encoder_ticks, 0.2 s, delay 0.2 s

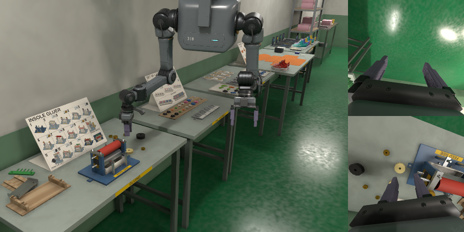R joints -12 -3 14 101 18 -88 45, 338 -349 149, 0 -1 -100, 98 21 0, 42. L joints -11 6 0 126 1 -95 -1, 417 279 328, 34 8 -94, 2 100 9, 94. Torso joints 713. Base. Camera 1787 349 908, -89 -26 -38, -29 96 2
1911,2013,2207,3197,2257,1041,2562,42,1921,2112,2048,3485,2056,966,2041,94,713,0,0,2048

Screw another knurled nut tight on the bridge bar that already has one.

1787,1989,2198,3182,2035,1180,2285,42,1921,2112,2048,3485,2056,966,2042,94,713,0,0,2048
